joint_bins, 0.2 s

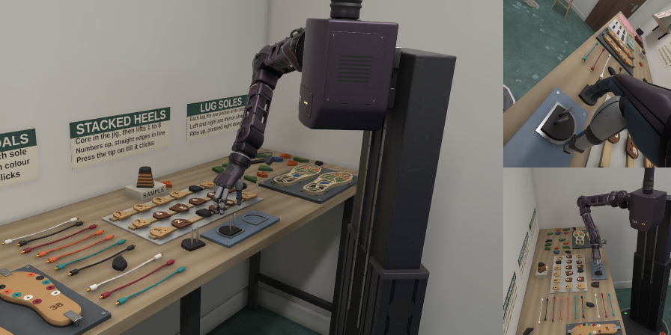R joints 48 79 -115 123 -18 -18 69, 254 -227 88, 0 0 -100, 68 74 0, 73, tips 13 -3 105, 20 82 105, 5 82 105, -8 34 55, -18 33 50. Torso joints 870. Base. Camera 362 1028 601, -12 -95 -30, -99 11 5

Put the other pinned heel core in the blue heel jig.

174 117 90 130 185 121 72 232 128 128 128 128 128 128 128 128 128 128 128 128 128 128 128 128 128 128 128
